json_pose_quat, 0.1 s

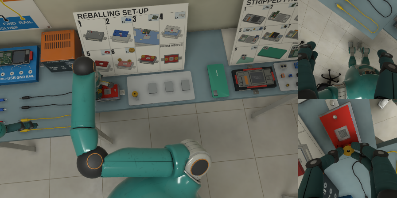R 538 -107 53, 1 1 -100, -67 74 0, 14, tips 0 -16 145, 12 15 146, -12 15 146. L 469 194 274, 0 0 -100, 0 -100 0, 126, tips 0 75 145, 12 -74 147, -12 -74 147. Base. Camera 161 -96 987, 23 -16 -96, -58 -81 0
{"right": {"position": [0.538, -0.107, 0.053], "rotation": [0.004, -0.362, 0.932, 0.002], "gripper": 0.014, "thumb": [0.000, -0.016, 0.145], "index": [0.012, 0.015, 0.146], "middle": [-0.012, 0.015, 0.146]}, "left": {"position": [0.469, 0.194, 0.274], "rotation": [0.001, 1.000, 0.001, 0.000], "gripper": 0.126, "thumb": [0.000, 0.075, 0.145], "index": [0.012, -0.074, 0.147], "middle": [-0.012, -0.074, 0.147]}, "base": [0.000, 0.000, 0.000]}

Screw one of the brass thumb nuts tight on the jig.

{"right": {"position": [0.537, -0.110, 0.054], "rotation": [0.004, -0.130, 0.991, 0.001], "gripper": 0.000, "thumb": [0.000, 0.006, 0.133], "index": [0.012, -0.004, 0.139], "middle": [-0.012, -0.002, 0.138]}, "left": {"position": [0.468, 0.194, 0.274]}}
